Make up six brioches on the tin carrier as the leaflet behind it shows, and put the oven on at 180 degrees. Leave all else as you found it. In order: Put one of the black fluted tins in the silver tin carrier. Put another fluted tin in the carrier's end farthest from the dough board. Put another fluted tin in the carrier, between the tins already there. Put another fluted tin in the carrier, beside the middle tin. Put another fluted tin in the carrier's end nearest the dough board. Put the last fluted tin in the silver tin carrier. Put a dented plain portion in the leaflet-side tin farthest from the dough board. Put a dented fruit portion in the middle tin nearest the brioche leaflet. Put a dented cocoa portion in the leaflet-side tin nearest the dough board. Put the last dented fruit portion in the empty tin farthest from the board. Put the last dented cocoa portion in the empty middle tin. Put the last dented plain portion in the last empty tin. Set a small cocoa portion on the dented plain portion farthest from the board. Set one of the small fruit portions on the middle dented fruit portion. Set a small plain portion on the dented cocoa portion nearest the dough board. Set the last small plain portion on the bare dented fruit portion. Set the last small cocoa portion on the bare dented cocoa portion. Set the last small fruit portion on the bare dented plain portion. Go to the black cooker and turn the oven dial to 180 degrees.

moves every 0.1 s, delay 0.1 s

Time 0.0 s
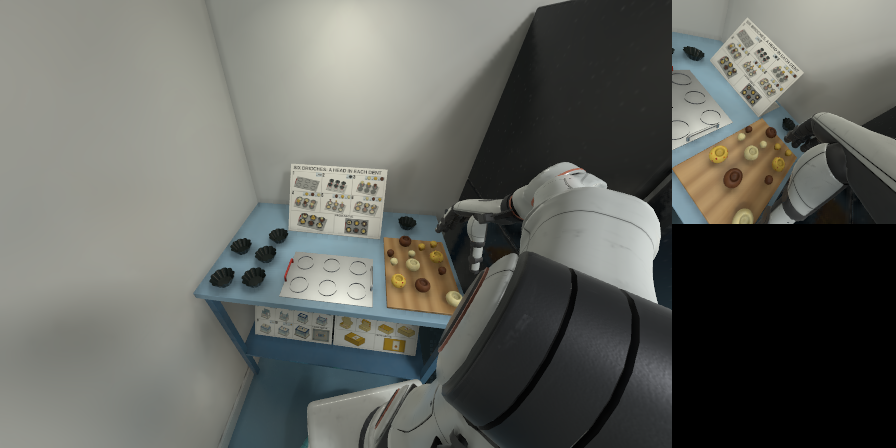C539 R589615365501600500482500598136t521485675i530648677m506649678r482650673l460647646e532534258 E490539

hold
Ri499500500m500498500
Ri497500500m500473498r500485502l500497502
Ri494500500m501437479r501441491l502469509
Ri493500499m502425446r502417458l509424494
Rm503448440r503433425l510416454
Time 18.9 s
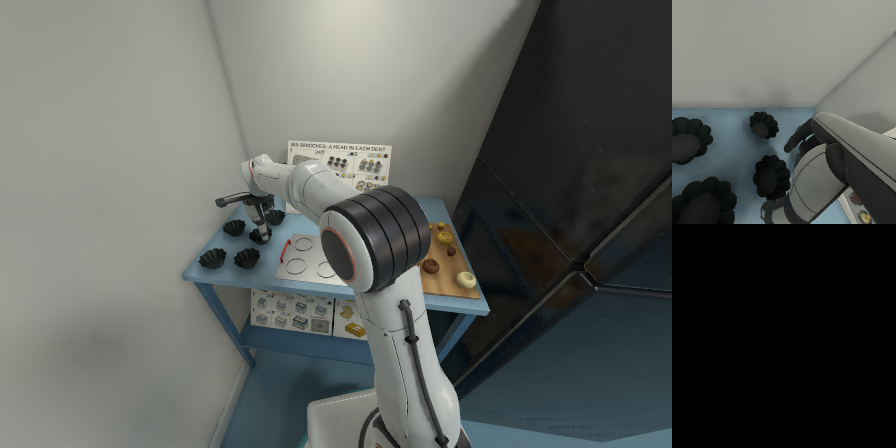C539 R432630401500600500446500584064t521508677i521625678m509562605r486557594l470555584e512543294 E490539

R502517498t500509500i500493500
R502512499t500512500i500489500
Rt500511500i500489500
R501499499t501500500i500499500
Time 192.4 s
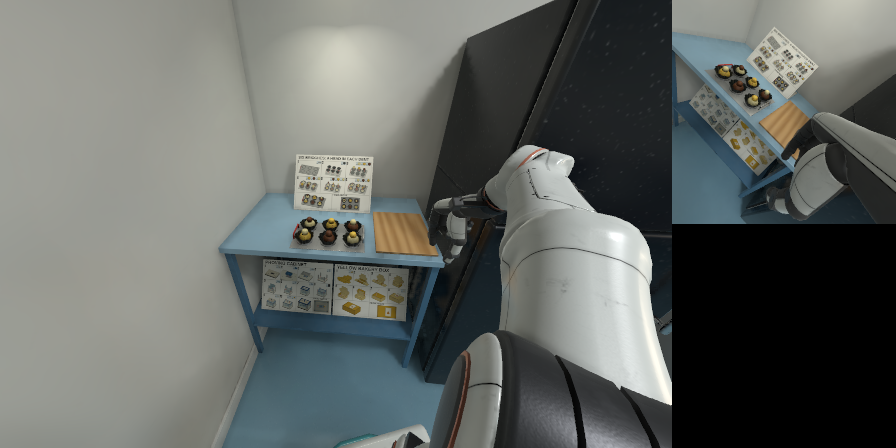C532 R574596371500600501487499599035t521528677i521605678m509562605r486557594l470555585e527538253 E488532

B470508501
B479505500
B488503500
B496499498
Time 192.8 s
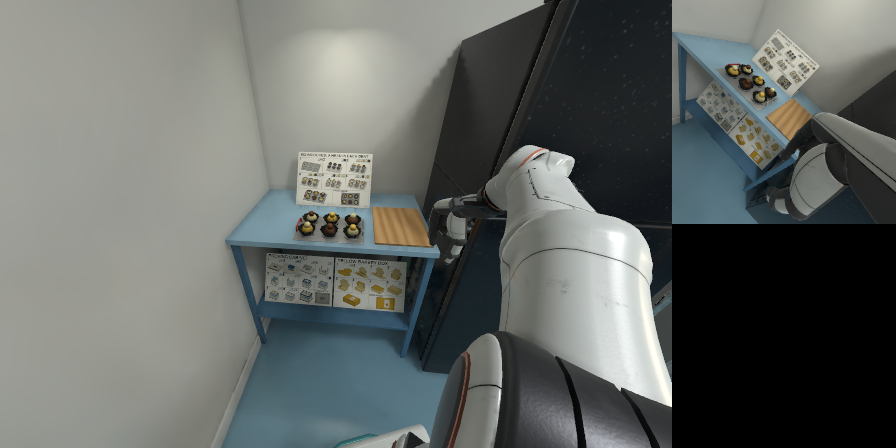C532 R574596371500600501487499599035t521528677i521605678m509562605r486557594l470555585e527538253 E488532

B500492491
B499483481
B497474470
B496466460
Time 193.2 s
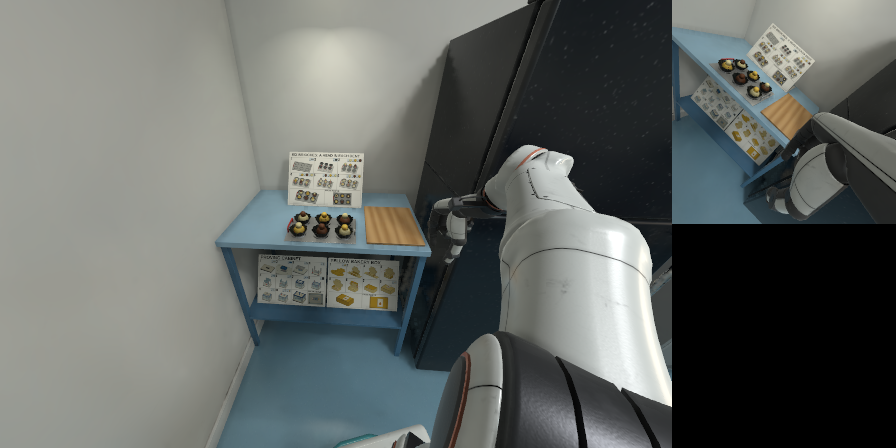C532 R574596371500600500487500599035t521528677i521605678m509562605r486557594l470555585e526537252 E488532

R502500500 B495458451
B493452444
B492446437
B491441430
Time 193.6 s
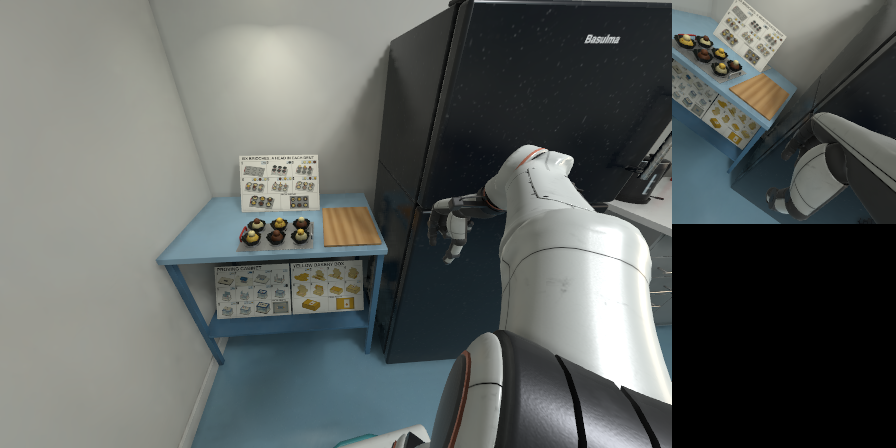C532 R574596371500600500487500599035t521528677i521605678m509562605r486557594l470555585e528537252 E488532

B490438427
B490436424
B490434423
B490434423
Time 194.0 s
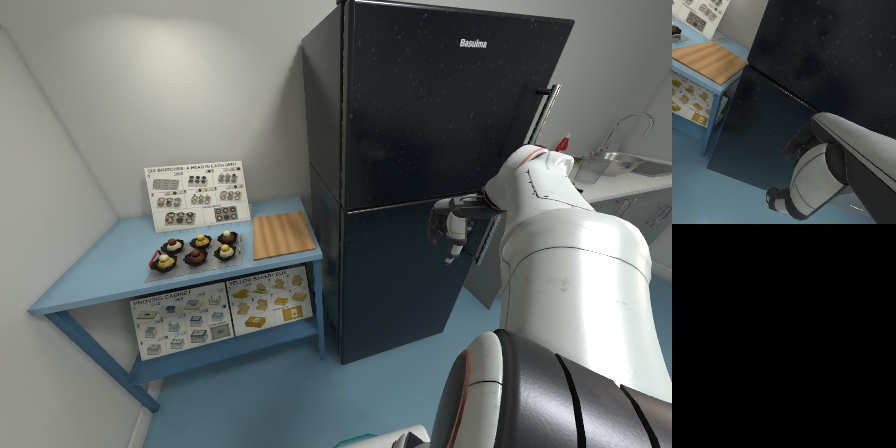C532 R574596371500600500487500599035t521528677i521605678m509562605r486557594l470555585e528537252 E488532

B489436424
B490439427
B491442431
B493448439
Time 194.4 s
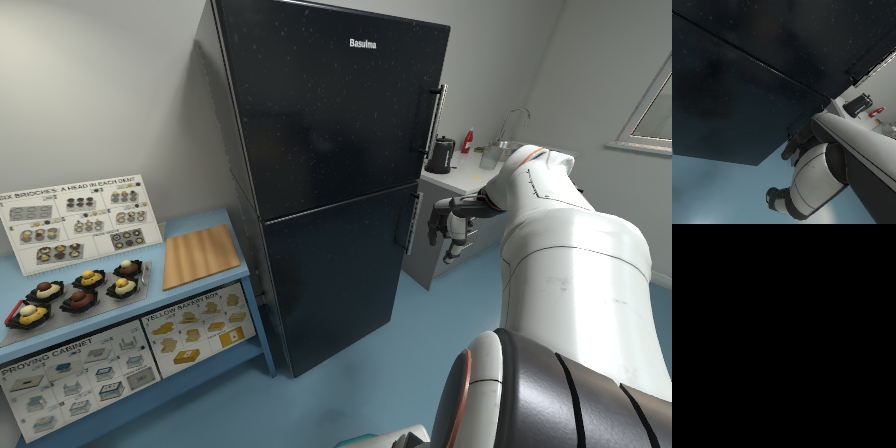C532 R574596371499600500487500599035t521528677i521605678m509562605r486557594l470555585e527538253 E488532

B494454446
B495460453
B496469463
B497477473
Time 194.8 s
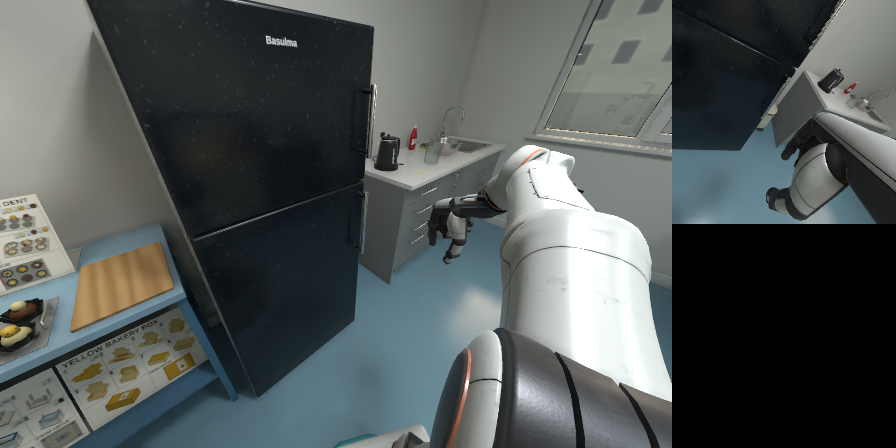C532 R574596371499600500487500599035t521528677i521605678m509562605r486557594l470555585e527538253 E488532

B498486484
B500495493
B505498493
B512494485
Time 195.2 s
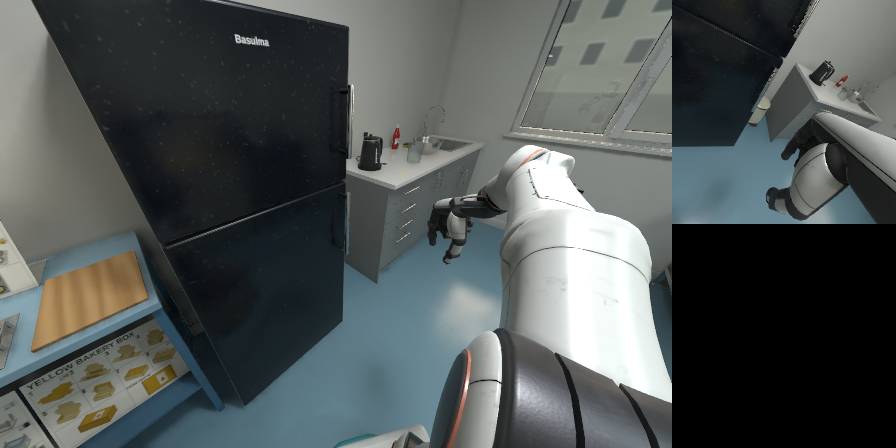C532 R574596371499600500487500599035t521528677i521605678m509562605r486557594l470555585e527538253 E488532

B519489474
B526485464
B533481454
B539477446
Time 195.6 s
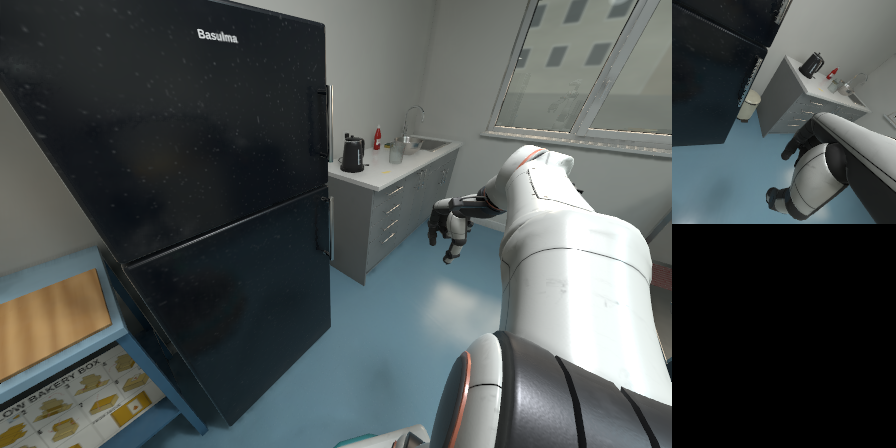C532 R574596371500600501487499599035t521528677i521605678m509562605r486557594l470555585e527538251 E488532

B543474438
B547471432
B550469428
B552467425
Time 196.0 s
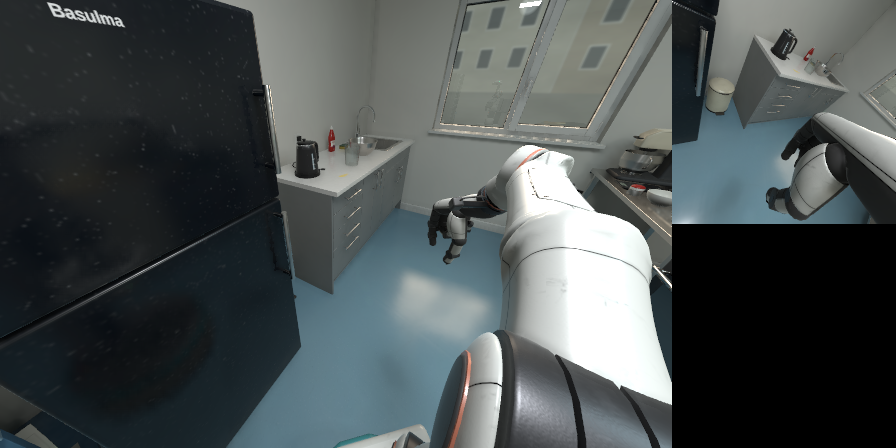C532 R574596371500600500487500599035t521528677i521605678m509562605r486557594l470555585e528538253 E488532

B553466423
B554466422
B554466422
B551468426
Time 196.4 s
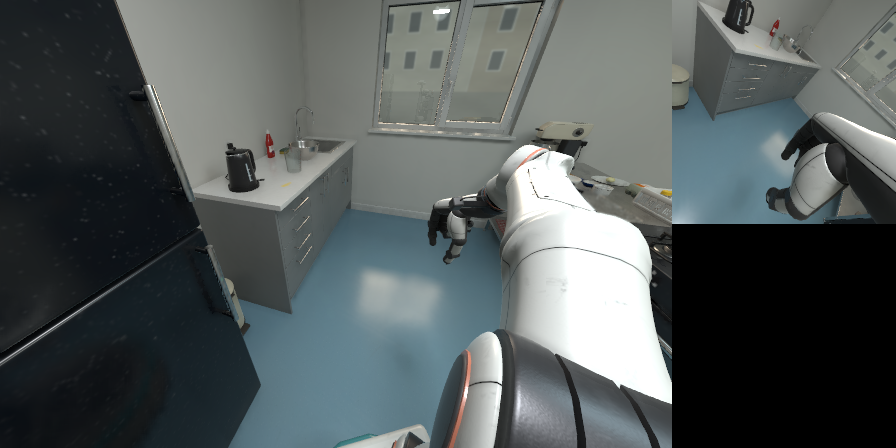C532 R574596371500600500487500599035t521528677i521605678m509562605r486557594l470555585e528537252 E488532

B548470430
B544473436
B540476443
B534480452
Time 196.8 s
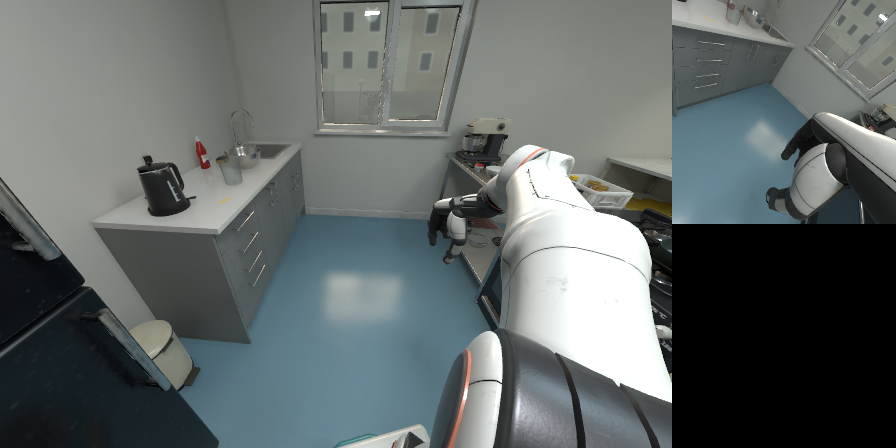C532 R574596371499600500487500599035t521528677i521605678m509562605r486557594l470555585e527537252 E488532

B527484461
B520488471
B513493482
B506498492
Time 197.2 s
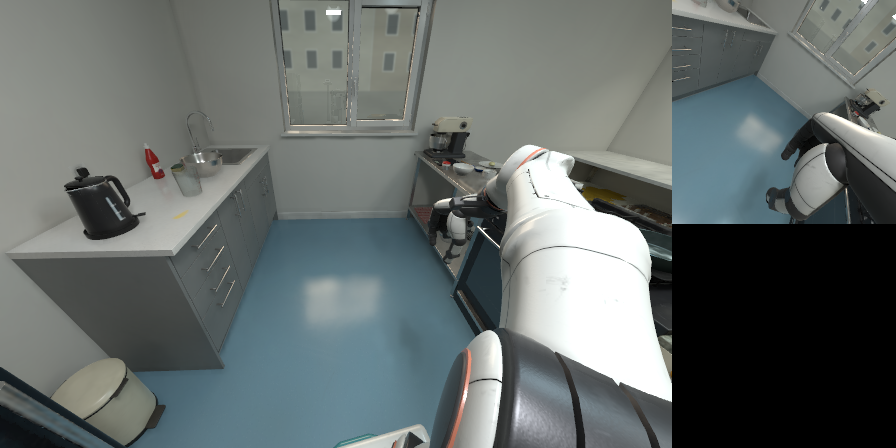C532 R574597371499600500487500599035t521528677i521605678m509562605r486557594l470555585e527538252 E488532

B504501494
B509504487
B517507476
B525510466
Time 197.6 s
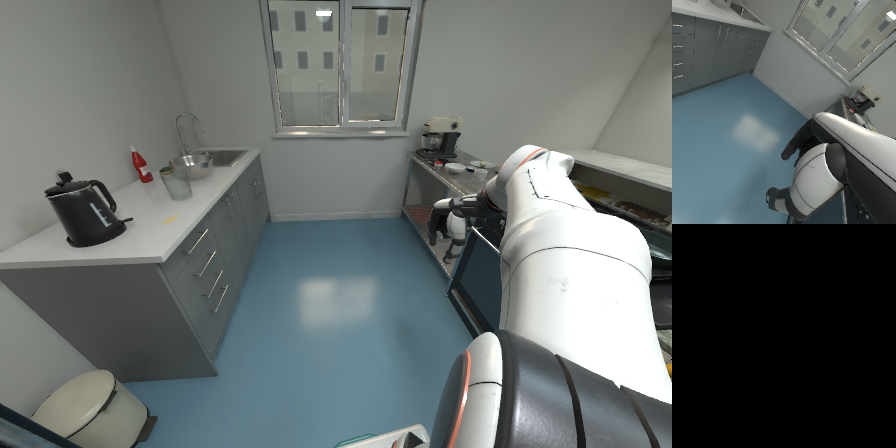C532 R574596371500600500487499599035t521528677i521605678m509562605r486557594l470555585e528538252 E488532

B531512457
B537514447
B542515440
B547517434
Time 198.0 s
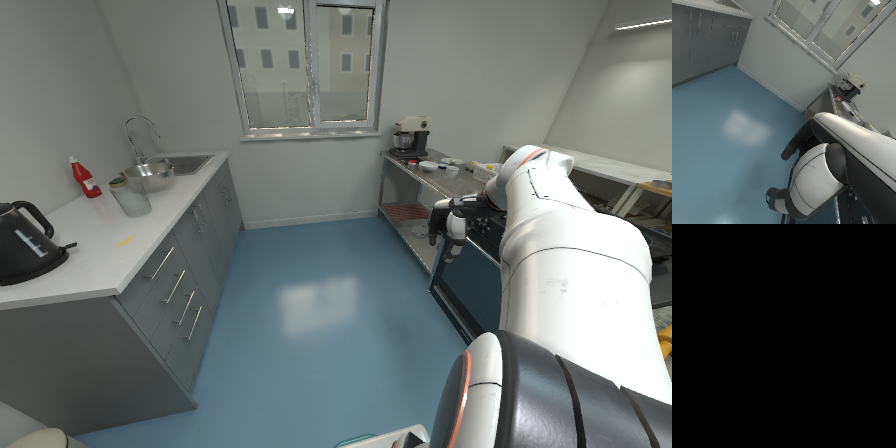C532 R574596371500600500487500599035t521528677i521605678m509562605r486557594l470555585e529538251 E488532

B550518430
B553519424
B556519421
B556519422
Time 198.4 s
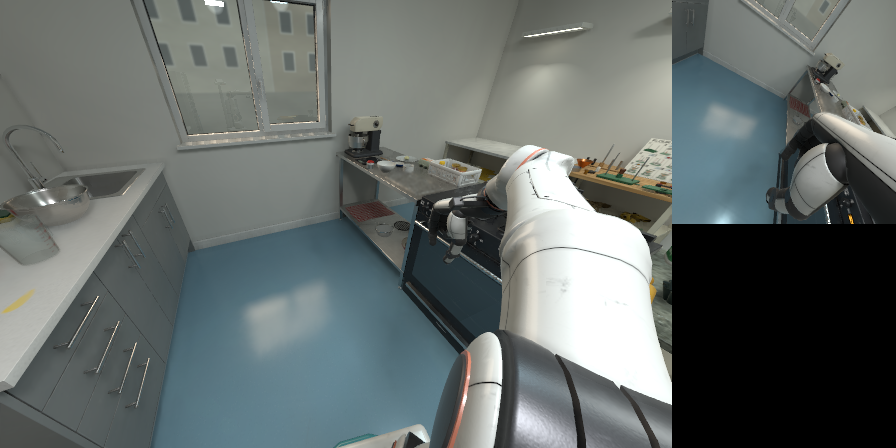C532 R574596371500600500487500599035t521528677i521605678m509562605r486557594l470555585e529537250 E488532

B555519423
B552518426
B549517430
B547517433
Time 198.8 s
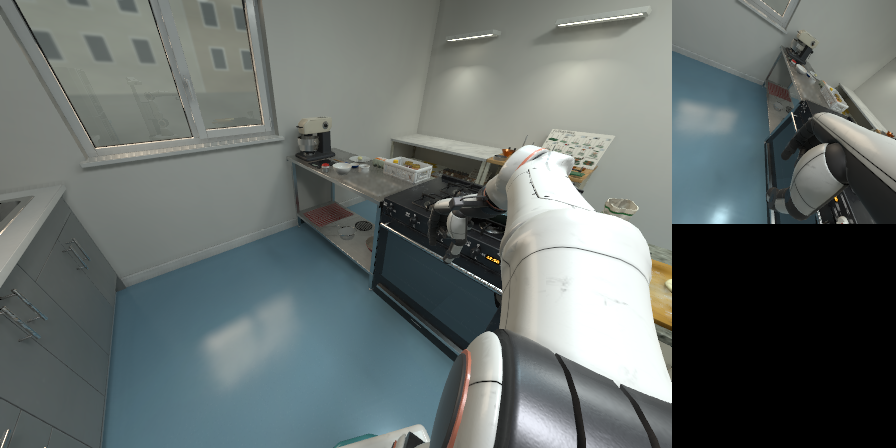C532 R574596371500600500487500599035t521528677i521605678m509562605r486557594l470555585e528537253 E488532

B543516439
B537514448
B531512456
B524509465
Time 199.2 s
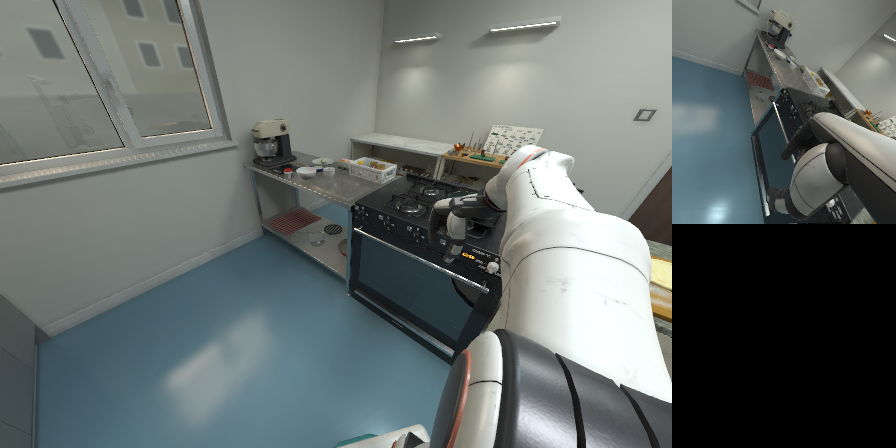C532 R574596371500600500487500599035t521528677i521605678m509562605r486557594l470555585e528537252 E488532

B516506476
B509504486
B504503494
B502506492
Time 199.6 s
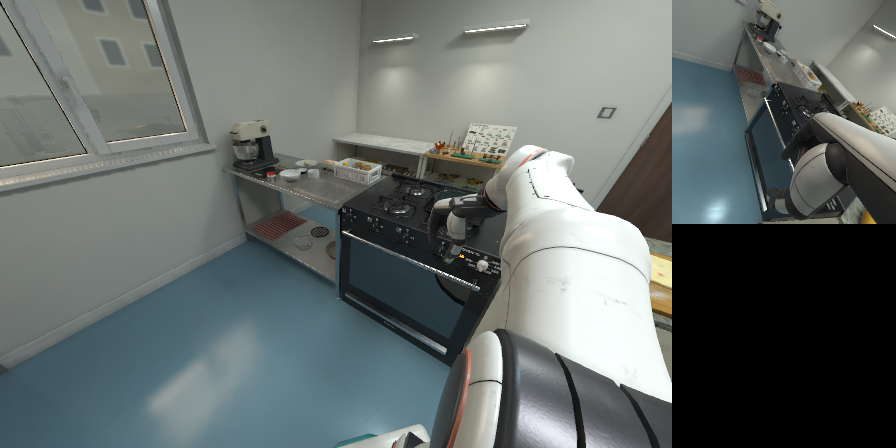C532 R574596371500600500487500599035t521528677i521605678m509562605r486557594l470555585e528538253 E488532

B503512483
B505520472
B508527462
B510534452
